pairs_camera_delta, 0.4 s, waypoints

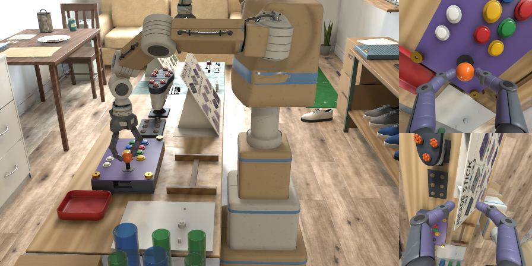R -54 -339 1703, 2 91 42, 100 -6 7, 38, tips 0 -27 146, 0 27 147. L -236 71 1363, 2 91 42, 77 -28 57, 29, tips 0 22 146, 0 -23 147. Base. Camera 749, -2 -90 -43

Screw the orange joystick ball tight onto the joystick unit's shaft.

R: position x=+0 y=+0 z=+0 rotation rx=+0.1 ry=+0.0 rz=+0.0 thumb thumb_x=+0 thumb_y=+0 thumb_z=+0 index index_x=+0 index_y=+0 index_z=+0 | L: position x=+0 y=+0 z=-1 grip=+14 thumb thumb_x=+0 thumb_y=+8 thumb_z=+0 index index_x=+0 index_y=-6 index_z=+0 | base forward=+0 left=+0 turn_left=+0.0
